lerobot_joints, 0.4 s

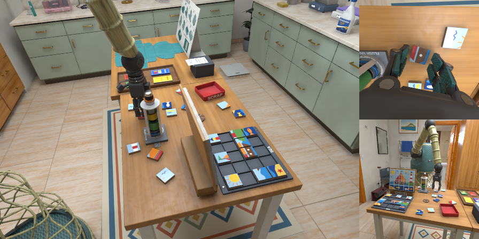R joints 130 -3 4 110 -4 -20 58, 691 -171 45, 0 0 -100, 76 65 0, 55. Torso joints 662. Base. Camera 238 -892 653, 53 57 -63, 70 -71 -6
{"j1.pos": 129.9, "j2.pos": -2.7, "j3.pos": 3.8, "j4.pos": 109.7, "j5.pos": -4.2, "j6.pos": -20.1, "j7.pos": 58.1, "grip.pos": 49, "t1.pos": 661.9, "forward.pos": 0.0, "left.pos": 0.0, "turn_left.pos": 0.0}

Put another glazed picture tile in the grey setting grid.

{"j1.pos": 129.0, "j2.pos": -2.9, "j3.pos": 3.9, "j4.pos": 109.3, "j5.pos": -4.1, "j6.pos": -19.6, "j7.pos": 58.1, "grip.pos": 49, "t1.pos": 661.9, "forward.pos": 0.1, "left.pos": 0.0, "turn_left.pos": 0.0}
